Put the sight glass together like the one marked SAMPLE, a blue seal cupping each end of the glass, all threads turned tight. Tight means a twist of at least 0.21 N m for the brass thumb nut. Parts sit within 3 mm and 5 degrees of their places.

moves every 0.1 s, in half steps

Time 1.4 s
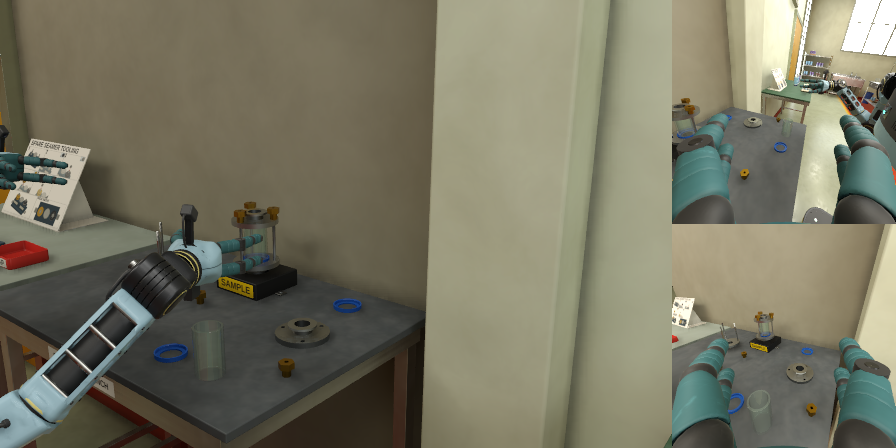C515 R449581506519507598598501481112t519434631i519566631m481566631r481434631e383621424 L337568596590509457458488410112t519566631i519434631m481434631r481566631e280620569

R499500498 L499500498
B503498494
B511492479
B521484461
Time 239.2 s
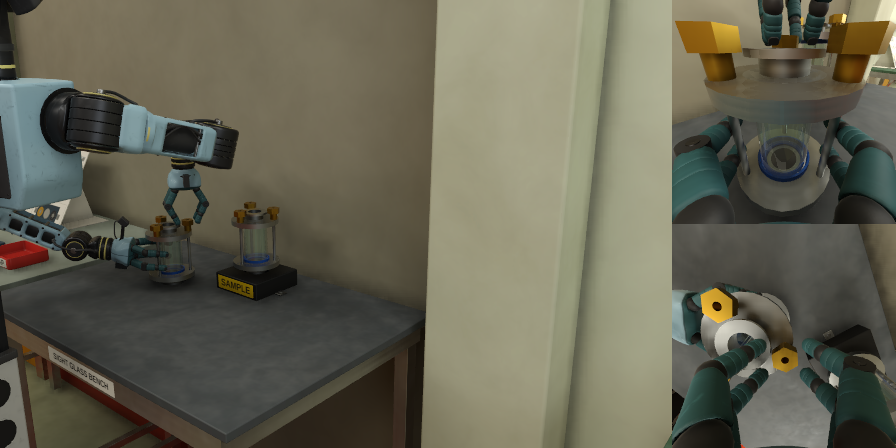C515 R400610663500600500594500533035t518475631i519526631m481525631r481475631e433552594 L384635662598516514514500401084t519549631i519449632m481449632r481549632e266587639

R501500497500502500500t500505500i500495500r500504500
R501502497t500505500i500495500m500496500r500504500
Rt500505500i500495500m500496500r500504500
Rt500505500i500495500m500496500r500504500
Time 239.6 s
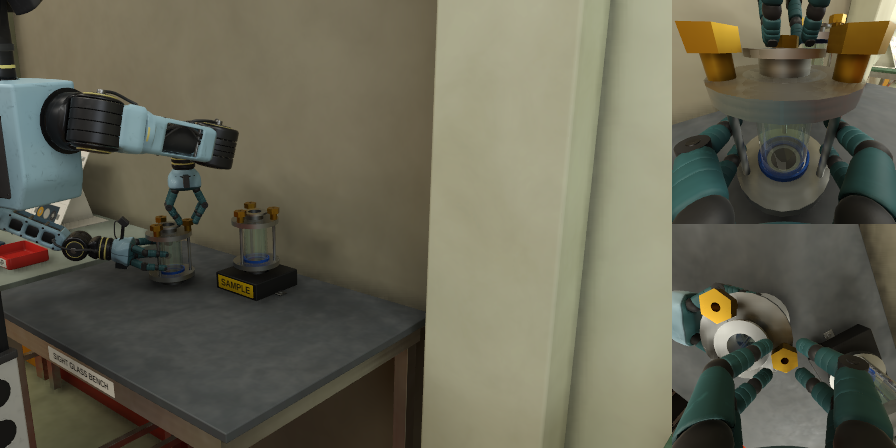C515 R400610663500600500595500533022t518482631i519520631m481520631r481480631e433552594 L384635662598516514514500401084t519549631i519449632m481449632r481549632e266587639

Rt500505500i500495500m500496500r500504500
Rt500505500i500495500m500496500r500504500
R501498497t500505500i500495500m500496500r500504500
R501498497500502500500t500504500i500495500m500496500r500504500
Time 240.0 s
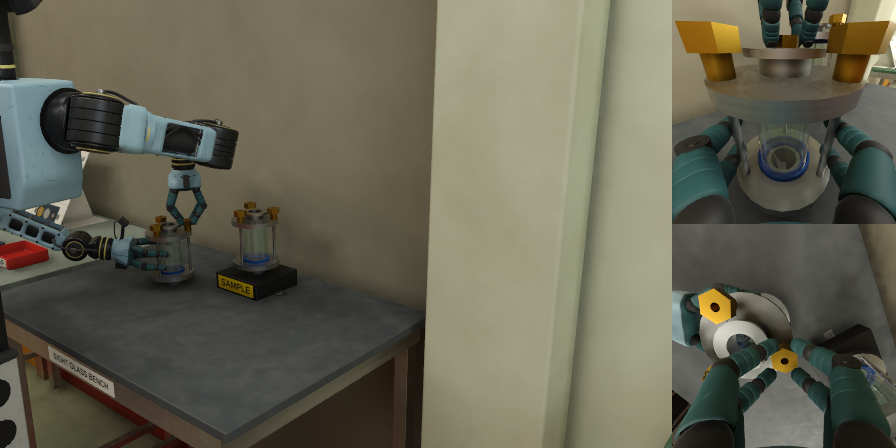C515 R400611663500600500595500533010t518488631i519514631m481515631r481484631e433552594 L384635662598516514514500401084t519549631i519449632m481449632r481549632e266587639

R501498497500508500500i500496500m500496500r500504500
R501498497500530500500t500501500m500496501r500504501
R501500497500556500500m500499501r500504501
R502500496500590500500t500504498i500495497m500496498r500503498
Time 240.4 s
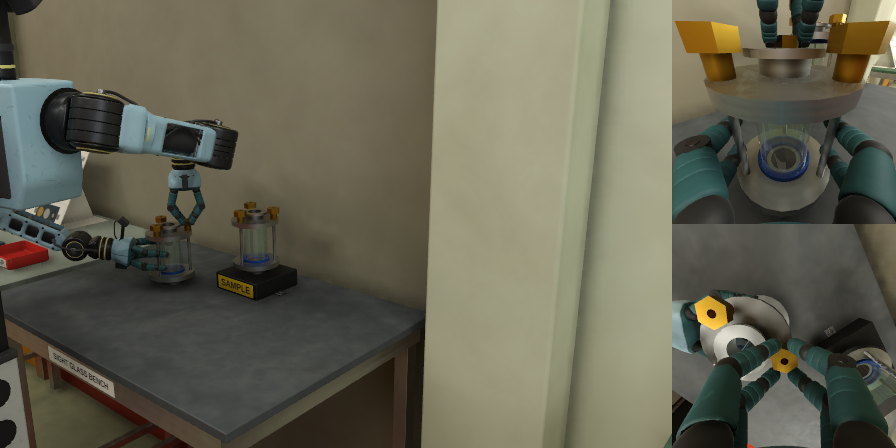C515 R400610664500600500598500520006t518489632i519511631m481512632r481489631e433552594 L384635662598516514514500401084t519549631i519449632m481449632r481549631e266587639

R502500496500614500500t500508497i500490496m500492496r500507496
R502498496500622500500i500490496m500490495r500507496
R500498496502618499500t500508497i500490496m500491496r500508497
R500496496502608499500t500509496i500490495m500490495r500508496e495516499
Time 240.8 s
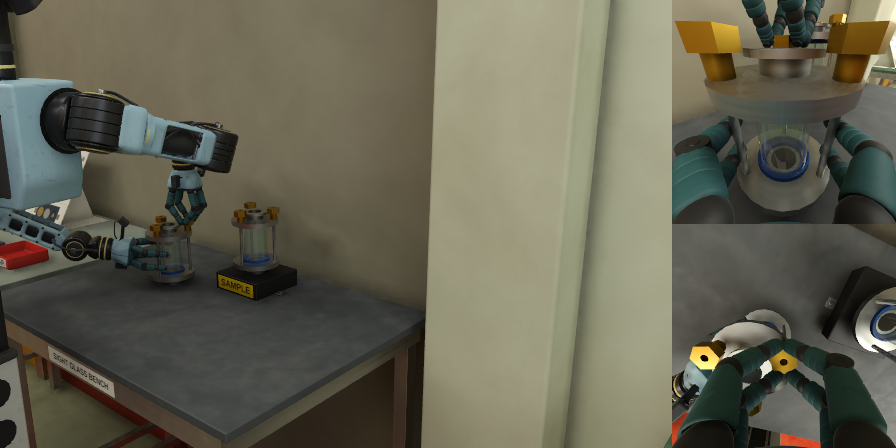C515 R400611664500600500591500459000t519492631i519507630m481509630r481492629e432554594 L384635662598516514514500401084t519549631i519449632m481449632r481549631e266587639

R500496496500600500500i500491496
R501496497500594500500m500491496r500506497
R500496496500594500500t500508497i500492497m500492497r500505499
R500496496500592500500
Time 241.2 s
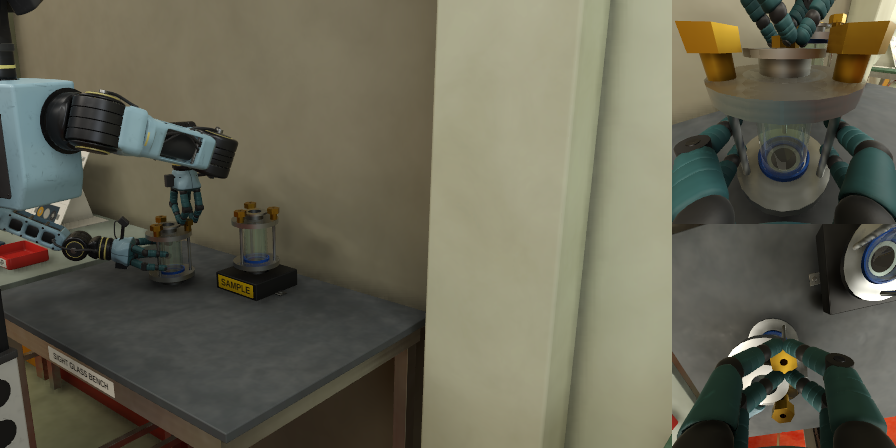C515 R400611664500600500556500417000t519492630i519507630m481508630r481493629e432556593 L384635662598516514514500401084t519549631i519449632m481449632r481549631e266587639

R501496497500592500500r500505498
R501498497500592500500t499505498i500495498m500495498r500502499
R500498496500592500500t499503499i500499499m500498499r500498500
R500498496500594500500m500499500
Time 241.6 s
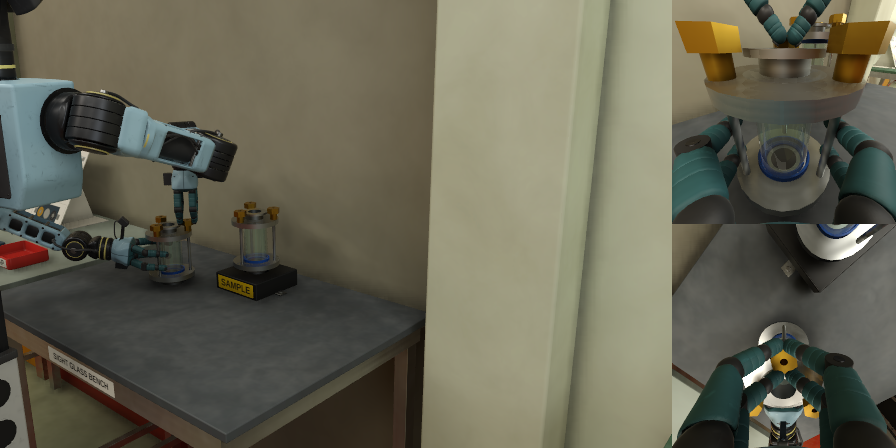C515 R400611664500600500509500400000t519492631i519507630m481509630r481492629e431558593 L384635662598516514514500401084t519549631i519449632m481449632r481549632e266587639

R501498497500594500500i500499500m500499499r500498501
R501498497500594500500t500503498i501500500r500497501
R500498496500592500500i500501500m500499499
R500498496500592500500t500503499i500501500
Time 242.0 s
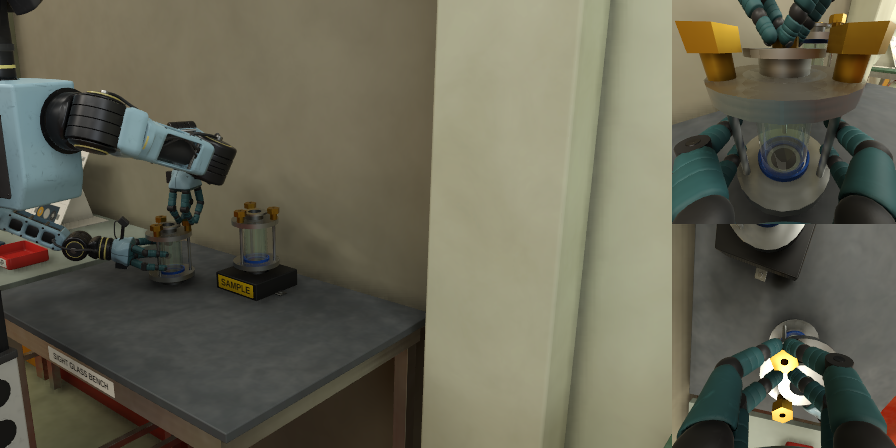C515 R400611664500600500458500409000t519491631i519507630m481511631r481492629e431559593 L384635662598516514514500401084t519549631i519449632m481449632r481549632e266587639

R500498496500592500500t500505498i500499499m500494497r500499500
R500498496500594500500t500509497i500495498m500489496r500504499e487518501
R500498496500590500500t500511496i500492497m500487495r500506498
R500498496500572500500
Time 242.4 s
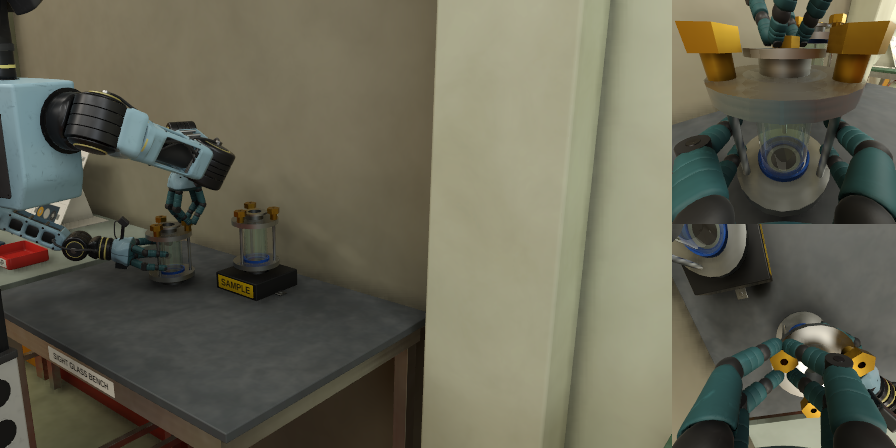C515 R400611664500600500419500441000t519491631i519506630m481510630r481493629e429562592 L384635662598516514514500401084t519549631i519449632m481449632r481549631e266587639

R500498496500554500500t499509496i501494498m501490496r501503499
R500498496500540500500t499507497i501497499m501492497r501500500
R500498496500498500500t499505498i501500500m501495498r501497501 L501498497500500500500
Rm501494498r501497501
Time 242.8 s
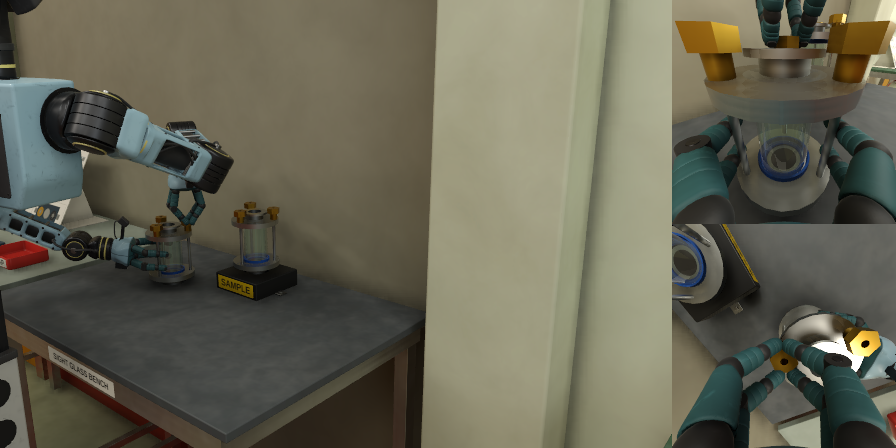C515 R400611664500600500408500461000t519491631i519506630m481511631r481493629e429563592 L384635662598516514514500401084t519549631i519449632m481449632r481549632e266586640

Ri501500500m501494498r501497501
Rt499506497i501499499r501499500
hold
Rt499505498i501498499m501495498r501500500
R501498497t500502499i500499500m500498499
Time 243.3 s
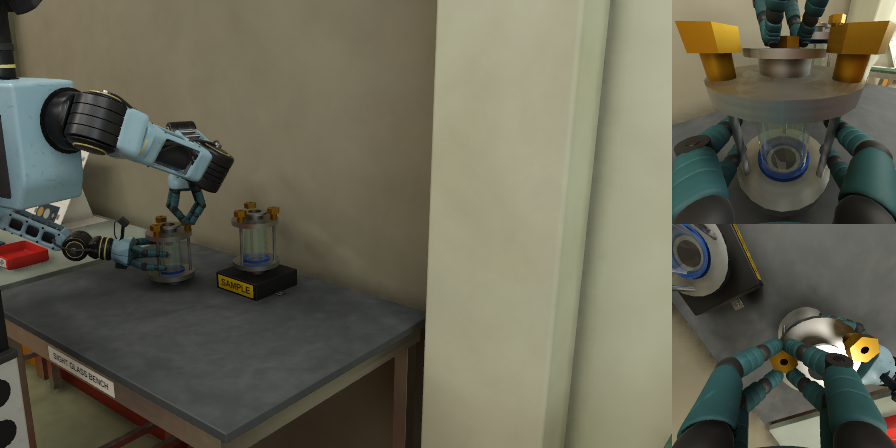C515 R400611663500600500411500454000t519491631i519507630m481510631r481492629e429563592 L384635662598516514514500401084t519549631i519449632m481449632r481549632e266586640

Rt500499500i500501500m500501500
R501496497t500497500i500503500m500503500r500497500
Rt500495500i500505500m500505500r500495500
R501496497500498500500t500486500i500516501m500513500r500484501
R501496497500496500500t500483500i500523500m500517500r500476501
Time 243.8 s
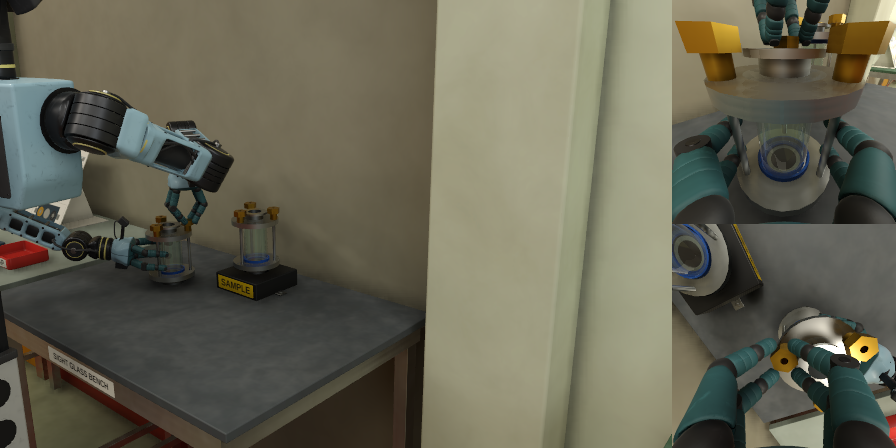C515 R400610664500600500411500454018t519482631i519515631m481518631r481483630e429563592 L384635662598516514514500401084t519549631i519449632m481449632r481549632e266586640

R501498497500480500500t500488500i500523500m500512500r500476501
R501498497500456500500i500510500m500506500r500492501
R501498497500428500500i500501500r500501500
R501498497500406500500 Li499530499m499530499r499475499
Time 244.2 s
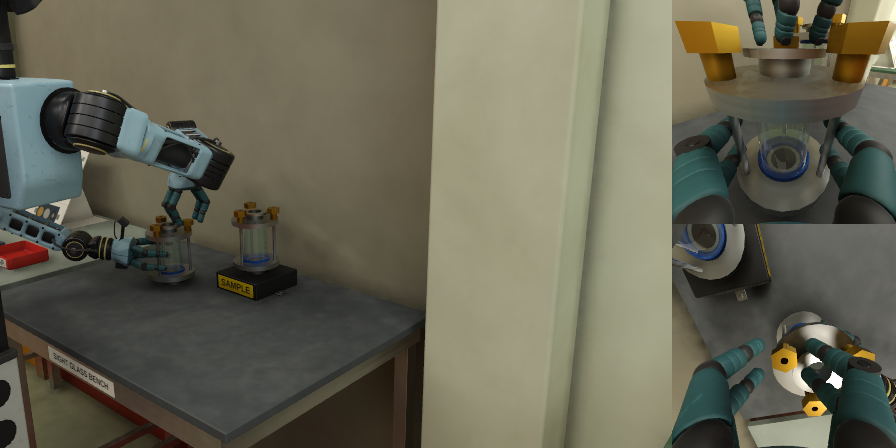C515 R400610664500600500426500433040t519473631i519529631m481527631r481470631e429562593 L384635662598516514514500401084t519549631i519449632m481449632r481549632e266586640

R501498497500390500500
R500498496500384500500r500502500
R500498496500382500500
R501498497501382502500
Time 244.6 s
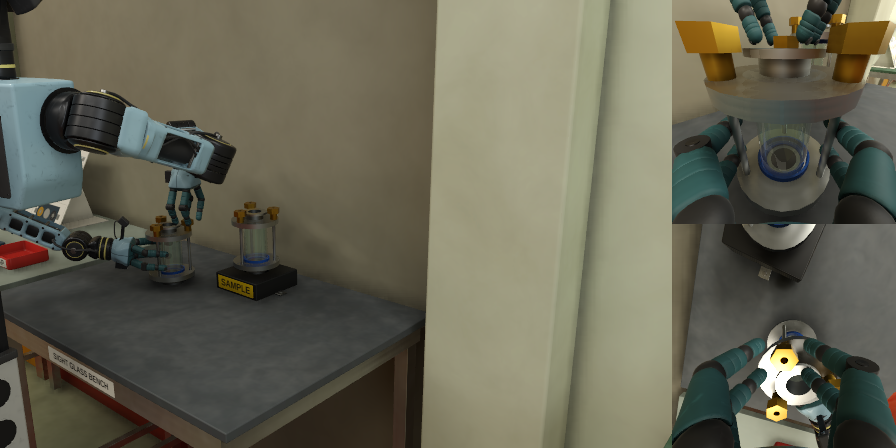C515 R400610664500600500480500402039t519473631i519528631m481527631r481473631e430559593 L384635662598516514514500401084t519549631i519449632m481449632r481549631e266586640

R497500495500398504500
R492498495501424509500
R487500494499454514500
R482502492497478518500
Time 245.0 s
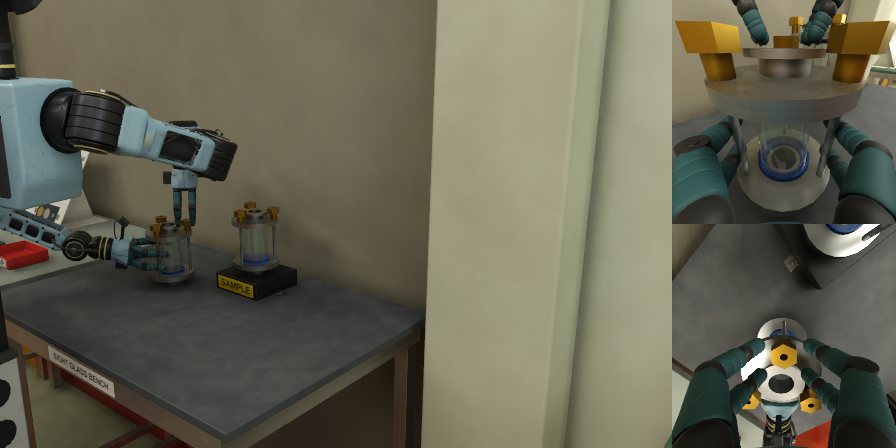C515 R399610663495600499521500402039t519473631i519528631m481527631r481473631e431557593 L384635662598516514514500401084t519549631i519449632m481449632r481549631e266586640

R482504492497492518500
R482504492496498516500
hold
R492500495500500507500
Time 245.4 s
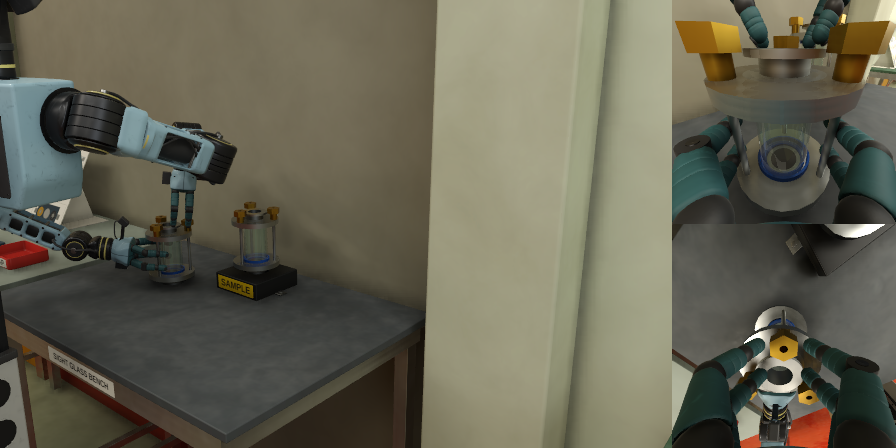C515 R396611663487599497524500403039t519473631i519528631m481527631r481473631e431559593 L384635662598516514514500401084t519549631i519449632m481449632r481549631e266586640

R498500497
hold
hold
Rt500508500i500493500m500492500r500507500 Li499530500m499529500r499475500
Rt500512500i500489500m500488500r500511500 Li499530499m499530499r499475499
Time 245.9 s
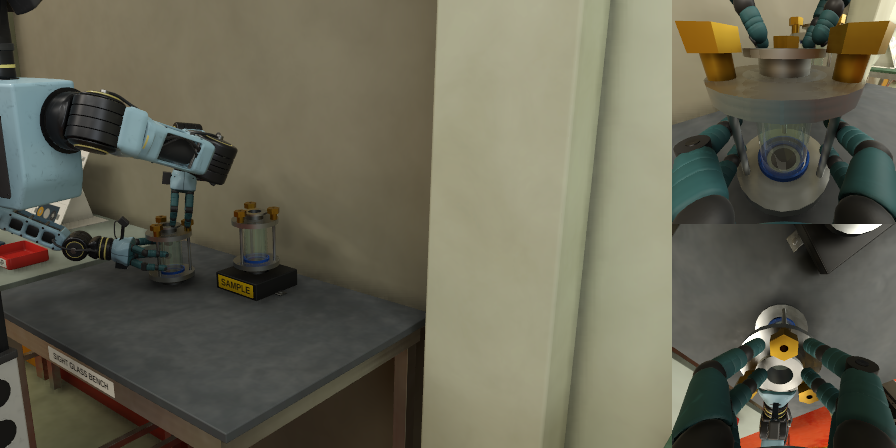C515 R396611663486599497524500403036t519474631i519527631m481526631r481474631e431559593 L384635662598516514514500401084t519549631i519449632m481449632r481549631e266586640

R501498497500502500500i500489500r500511500
Rt500503500i500496500m500495500r500504500
Ri500499500m500499500r500501500
R500500496t500510496i500488496m500490496r500509496
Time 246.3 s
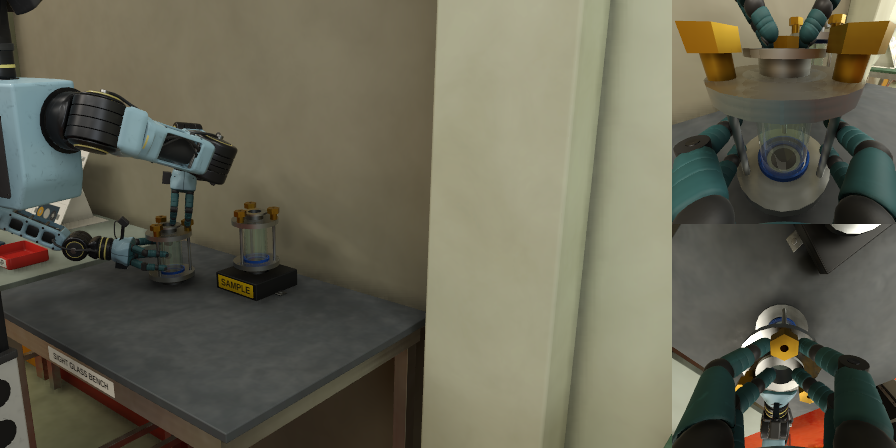C515 R396611663486599497523500403025t519480632i519521631m481516631r481483631e431559593 L384635662598516514514500401084t519549631i519449632m481449632r481549631e266586640

Rt500518493i500477490m500479490r500521491
R500500496500502500500t500523490i500469485m500473485r500527486
R500498496500504500500m500480489r500520490
R501498497500508500500
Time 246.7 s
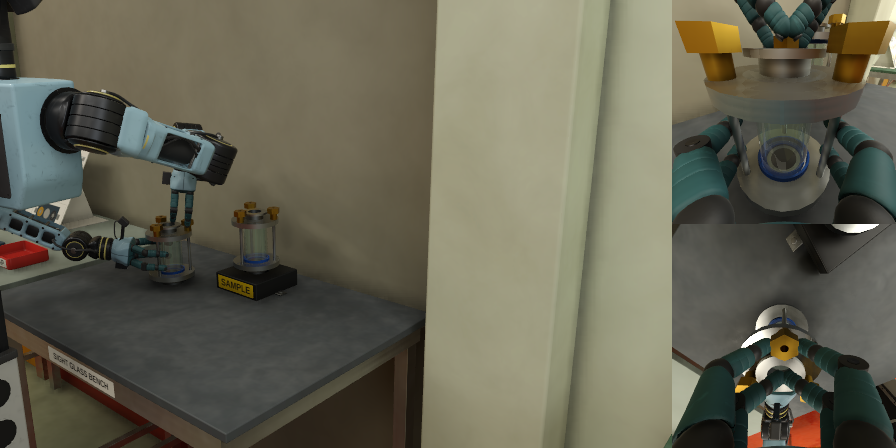C515 R396611663486599497522500402022t519482631i519519631m481505626r481494626e431559593 L384635662598516514514500401084t519549631i519449632m481449632r481549631e266586640

R501498497500518500500
R500498500500528500500 Li499530500m499529500r499475500
R500498500500536500500 Li499530500m499529500r499475500
R501498502500538500500 Li499530499m499529499r499475499
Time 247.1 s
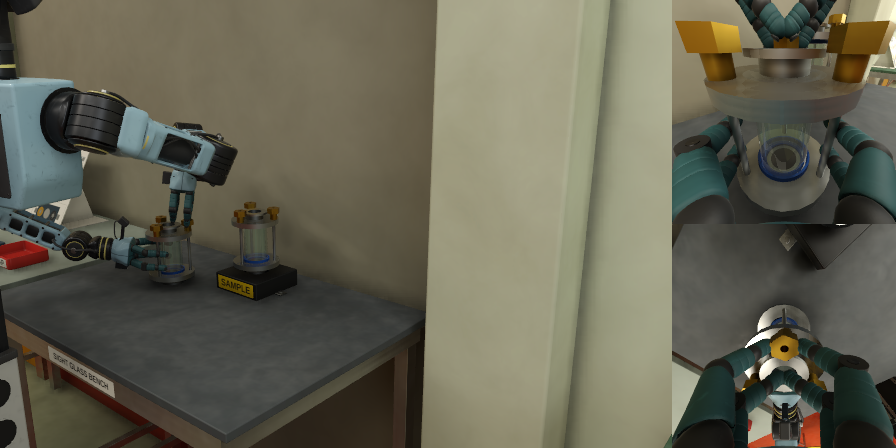C515 R396611663486599499510500401022t518482631i519519631m481505626r481494627e431559592 L384635662598516514514500401084t519549631i519449632m481449632r481549631e266586640

R501498502500540500500
R501498502500540500500
R500498500500534500500
R500498500500526500500
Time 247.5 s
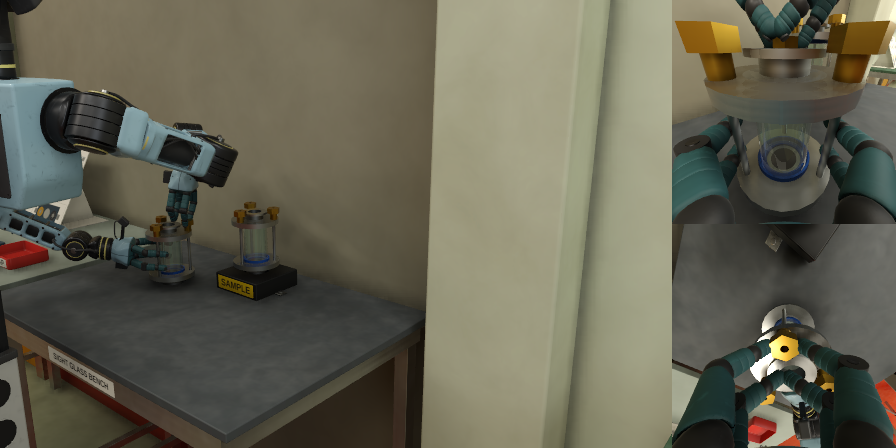C515 R396611664486599501490500400022t518482631i519519631m481505626r481494627e432560592 L384635662598516513514500401084t519549631i519449632m481449632r481549631e266586640

R499498498500518500500
R499498498500516500500
R499498498500516500500
R499498498500516500500
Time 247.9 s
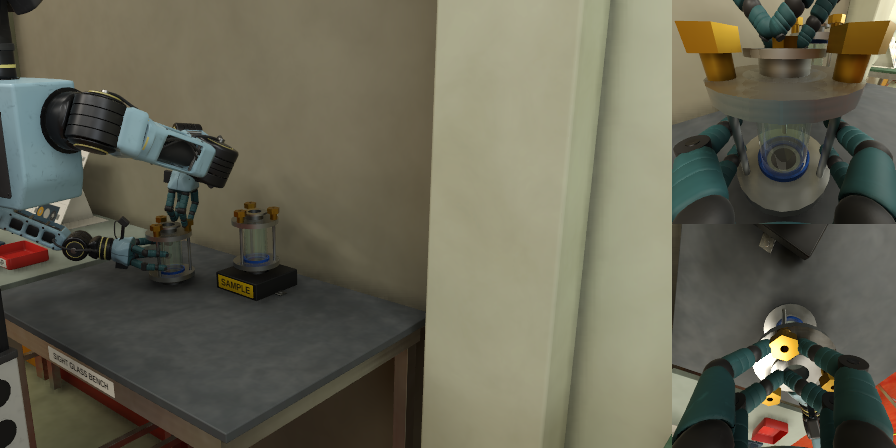C515 R396611664486599502481500402022t518482631i519520631m481505626r481494627e432560592 L384635662598516513513500401084t519549631i519449632m481449632r481549631e266586640

R499498498500516500500
R500498496500500500500 L501498497500500500500
R500498496
hold
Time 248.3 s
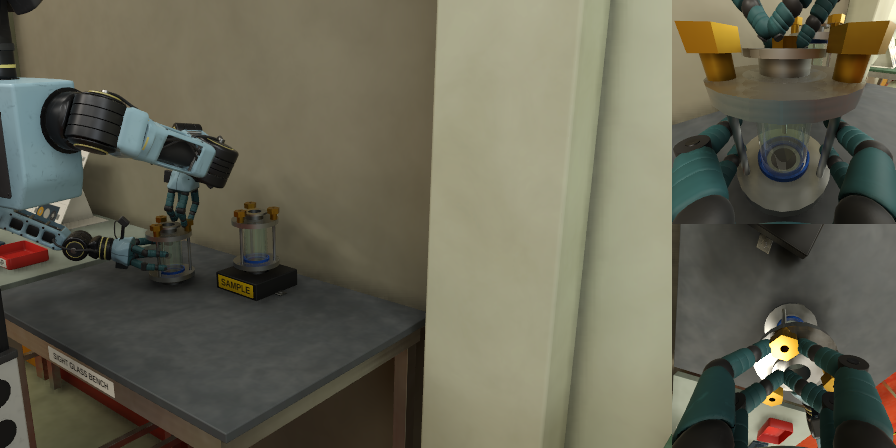C515 R396611664486599502480500402022t518482631i519520631m481505626r481494627e432560591 L384635662598516513513500401084t519549631i519449632m481449632r481549631e266586640

Ri499470486
Ri499470485
Ri498470485
R499498498500506500500i498470485
R499498498500510500500i498470485 Li499530500m499529500r499475500
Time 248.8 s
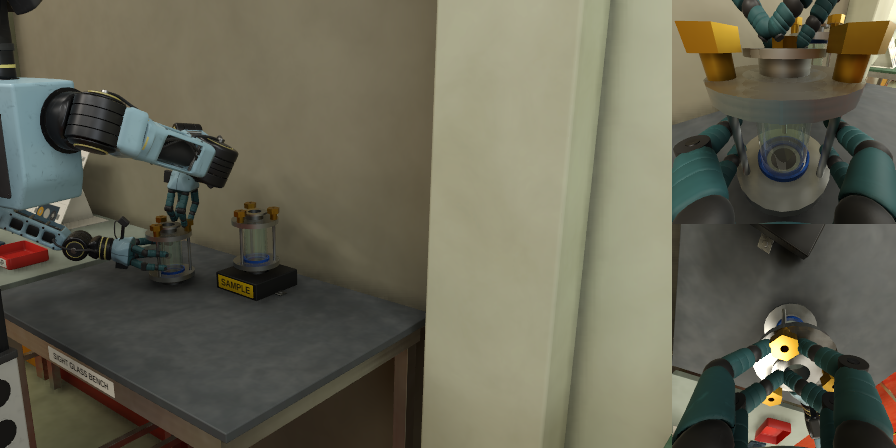C515 R396611664486599502480499402022t518482631i519520631m481505626r481494627e431560592 L384635662598516513513500401084t519549631i519449632m481449632r481549631e266586640

R499498498500514500500i498470485 Li499530500m499529500r499475500
R499498498500516500500i498470485 Li499530500m499529500r499475500
R499498498500514500500i498470485m500484491 Li499530500m499529500r499475500
Ri498470485 Li499530500m499529500r499475500
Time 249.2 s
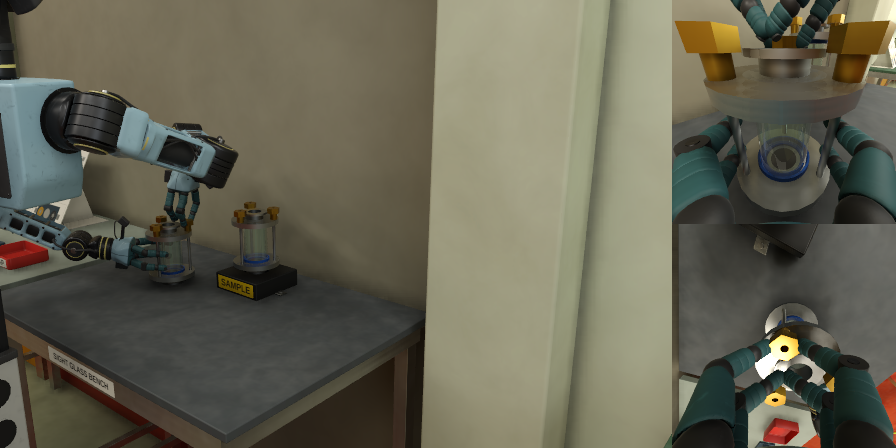C515 R396611665486599503473499404022t518482631i519520631m481505626r481494627e431560591 L384635662598516513513500401084t519549631i519448632m481448632r481549631e266586640

Ri498470485 Li499530500m499530500r499475500
Ri498470485 Li499530500m499530500r499475500
Ri498470485 Li499530499m499530499r499475499
Ri497470485 Li499530499m499530499r499475499
Rt501515494i498478491m500489494r500511494 Lt500486501i499521501m499521501r499482501
Rt500505498i499493498m500497498r500503498 Lt500496501i500506501m500506501r500495501
R499496498t500499500i500501500m500501500r500499500 Lt500501500i500499500m500499500r500501500
Rt500497500i500503500m500503500r500497500 Lt500503500i500497500m500497500r500503500
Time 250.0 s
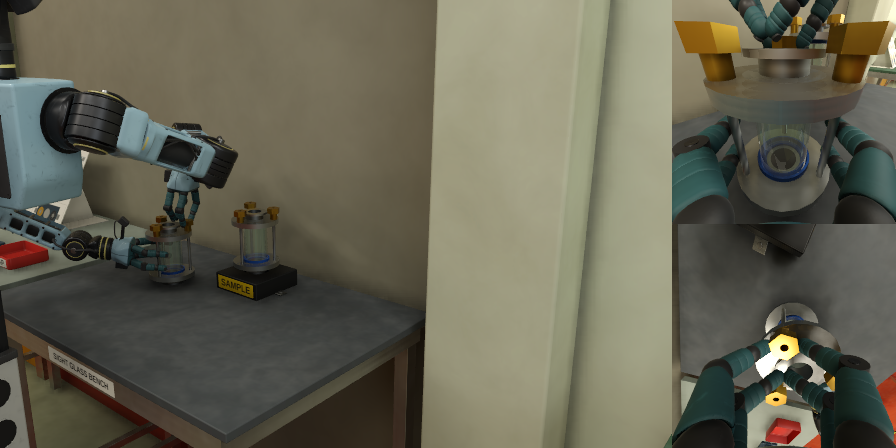C515 R396611665486599503472499404025t517480631i519522631m481506627r481493627e431560591 L384635662598516513513500401089t519551631i519446631m481446632r481551631e266586640

Rt500495500i500505500m500506501r500494501 L499498498t500506500i500496500m500495500r500506500
Rt501490500i500510500m500516503r500485503 Lt500512500i500490500m500489500r500512500
Rt501493500m500517503r500484503 Lt500511500i500489500
Ri500503500m500515503r500486503 Lt500506500i500495500m500497500r500506500
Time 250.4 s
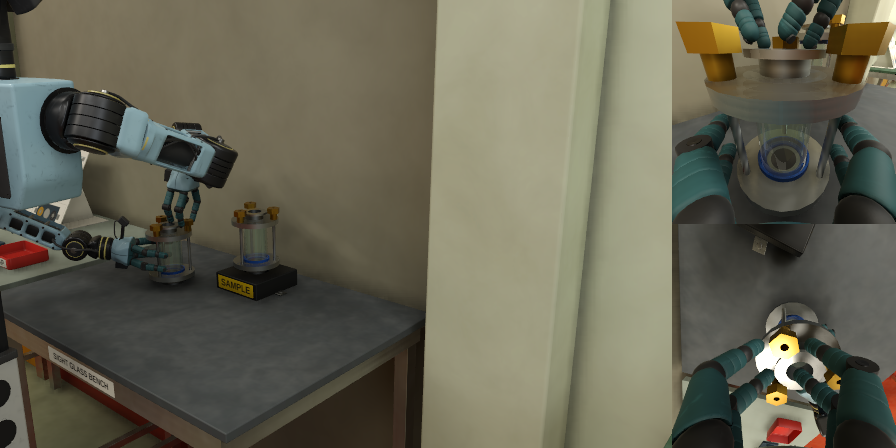C515 R396611665486599503471499404042t518472631i519530631m481520630r481479630e431560592 L384635662598516513513500401111t518563631i519436631m481436632r481562631e266586640

Ri500499500m500509502r500491502 Lt500501500i500501500
Rm500505501r500495501 Lt500499500
Lt500499500m500501499
Rm500502500 Lm500500499
Rr500499500
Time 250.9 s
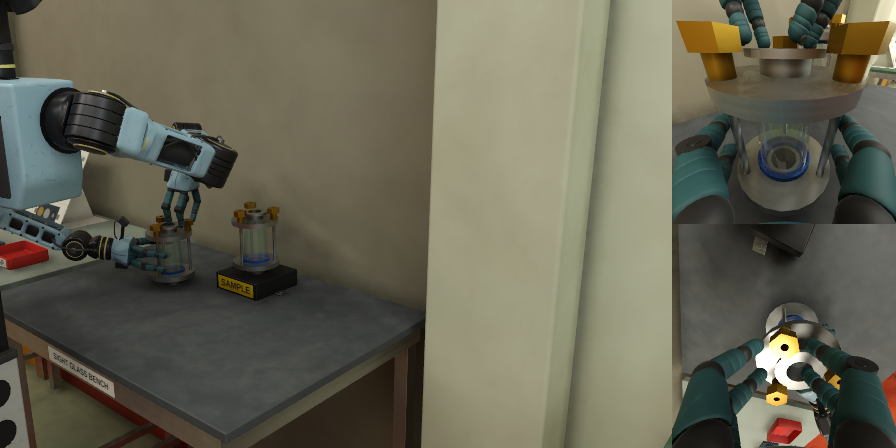C515 R396611665486599503471499404041t518471631i519528631m481527631r481473631e431560592 L384635662598516513513500401108t518562631i519438632m481439631r481562631e266586640

Le504496507
L501498497
R501498497
R501494497
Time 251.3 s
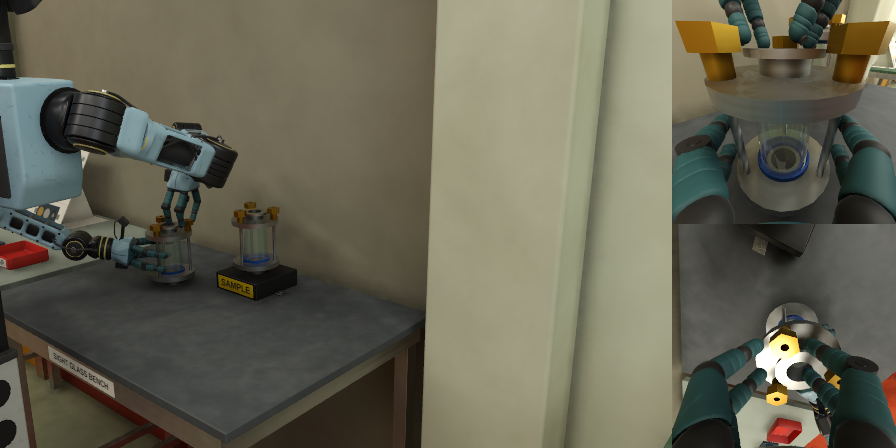C515 R396611665486599503471499404041t518471631i519528631m481528631r481472631e431560592 L384635662598516513513500401108t518562631i519438632m481438631r481562631e266586641

R500478496
R500460493503500498500 L496498498
R503438482514502492500 L485496495
R509426464526502482500 L470494492
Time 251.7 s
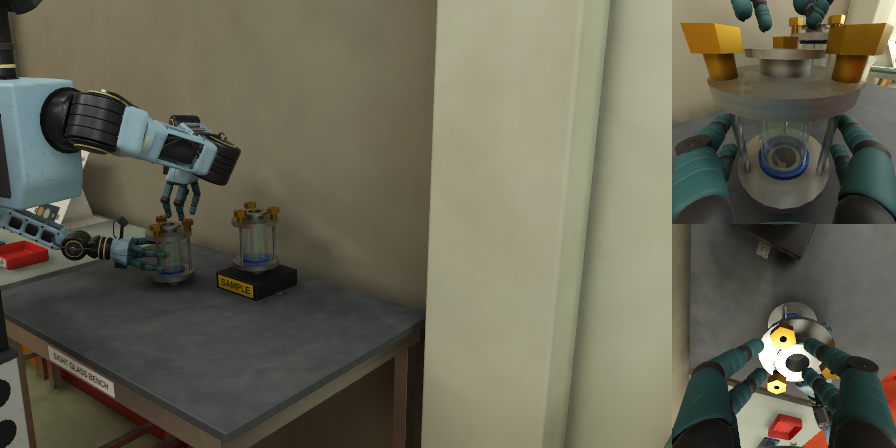C515 R396604664489599507471504404041t518471631i519528631m481528631r481472631e433559591 L383635661598516513513500401108t518562631i519438632m481438631r481562631e266585641

R515426440541504471500 L453488488501500502500
R522438415550504463500 L443482487500500504500
R526452399555504460500 L442470488498500513500
R526464391554504461500 L444460489496500521500
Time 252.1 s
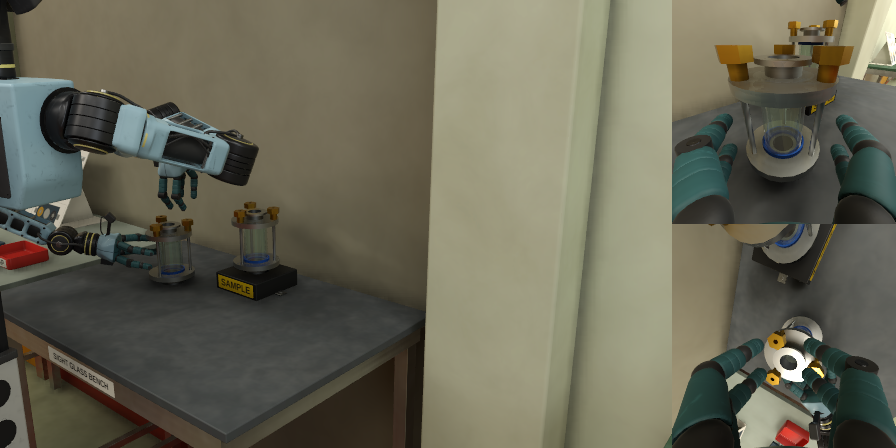C515 R400594652509594534473535411041t518471631i519528631m481528631r481472631e444557579 L374632660597520514514500401108t518562631i519438632m481438631r481562631e258582640

R525474401546504468500 L450450490496500528500
R520480416534502475500 L452446489495500531500
R512488446 L452446489494502534500
R506494471 L451446487494502534500
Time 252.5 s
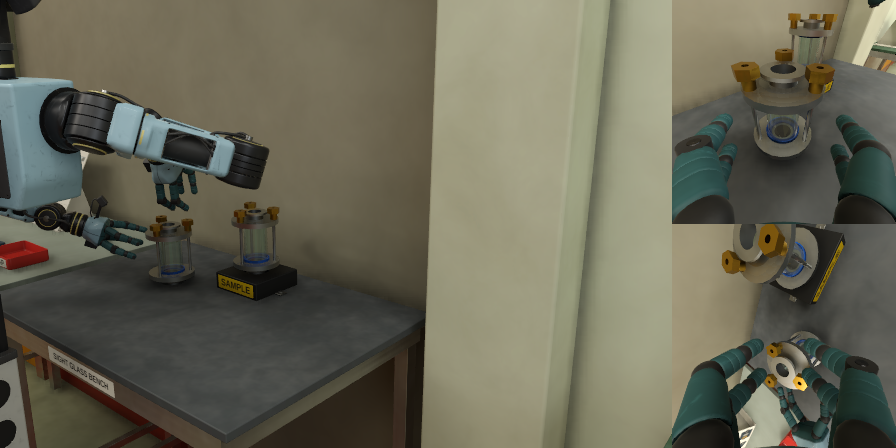C515 R404591640521584551477555419041t518471631i519528631m481528631r481472631e452556566 L366624658592538513514499401108t518562631i519438632m481438631r481562631e247576637

L452446489494502534500
L453448491495500531500
L460456491495500526500e470462501
L470466492496500521500e479470503
